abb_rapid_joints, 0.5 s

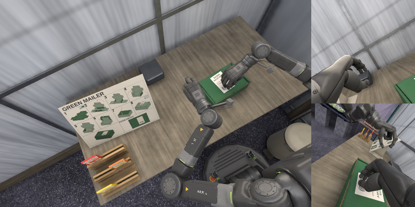R joints 51 23 -44 83 88 -81 -46, 463 -33 100, -11 18 -98, 2 98 18, 4, tips 15 37 125, 21 56 125, 4 57 125, -12 57 122, -27 59 110. L joints 37 46 -47 126 -5 -64 70, 525 168 196, 64 -13 -76, -76 -5 -64, 26, tips 15 -26 124, 24 -67 126, 6 -68 125, -10 -40 66, -21 -39 59. Torso joints 342. Base. Camera 178 430 1008, 39 -8 -92, -44 -89 -11
T_ROB_R: MoveAbsJ [51.0,23.1,-43.7,83.5,88.0,-80.8,-45.6], vmax, fine, tool0;
T_ROB_R: g_MoveTo 4.3;
T_ROB_R: Set_thumb [14.8,36.9,124.8];
T_ROB_R: Set_index [20.7,55.9,125.5];
T_ROB_R: Set_middle [3.8,56.5,125.5];
T_ROB_R: Set_ring [-12.5,57.0,121.7];
T_ROB_R: Set_little [-27.5,59.2,109.6];
T_ROB_L: MoveAbsJ [37.2,46.1,-47.2,126.1,-4.8,-64.1,70.2], vmax, fine, tool0;
T_ROB_L: g_MoveTo 26.2;
T_ROB_L: Set_thumb [15.0,-26.1,124.4];
T_ROB_L: Set_index [24.1,-67.0,125.8];
T_ROB_L: Set_middle [5.7,-67.6,125.0];
T_ROB_L: Set_ring [-9.8,-40.3,65.7];
T_ROB_L: Set_little [-21.5,-38.9,59.5];
Set_torso [342.3];
Set_base [0.0,0.0,0.0];

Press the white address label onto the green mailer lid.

T_ROB_R: MoveAbsJ [50.0,22.8,-44.0,82.3,87.6,-79.9,-47.2], vmax, fine, tool0;
T_ROB_R: g_MoveTo 5.1;
T_ROB_R: Set_thumb [14.9,36.3,124.2];
T_ROB_R: Set_index [20.7,56.1,125.5];
T_ROB_R: Set_middle [3.6,56.0,125.7];
T_ROB_R: Set_ring [-12.5,57.1,121.8];
T_ROB_R: Set_little [-27.6,59.2,109.6];
T_ROB_L: MoveAbsJ [37.3,46.1,-47.2,126.0,-4.8,-64.1,70.2], vmax, fine, tool0;
T_ROB_L: g_MoveTo 26.7;
T_ROB_L: Set_thumb [14.9,-26.1,124.4];
T_ROB_L: Set_index [24.1,-66.9,125.8];
T_ROB_L: Set_ring [-9.8,-40.4,65.8];
T_ROB_L: Set_little [-21.3,-38.9,59.5];
